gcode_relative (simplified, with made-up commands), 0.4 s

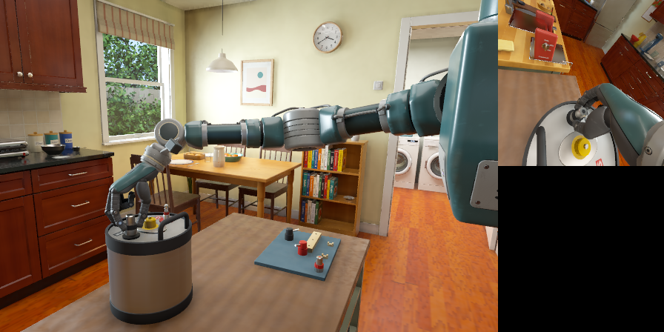R 696 44 1041, -12 9 -99, 58 82 0, 18, tips 14 30 124, 24 64 126, 6 63 125, -10 40 62, -21 39 57. Base. Camera 147 521 1310, 46 -87 -19, -88 -47 2

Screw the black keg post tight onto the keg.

G91 G1 X-1.8 Y0.2 Z0.3 A-0.1 B0.2 C-28.6 S3.4
M100 (thumb) 0.9 -0.1 -0.4
M100 (index) -0.5 -1.2 -0.9
M100 (ring) 0.1 0.4 -2.5
M100 (little) -0.2 0.1 -2.7
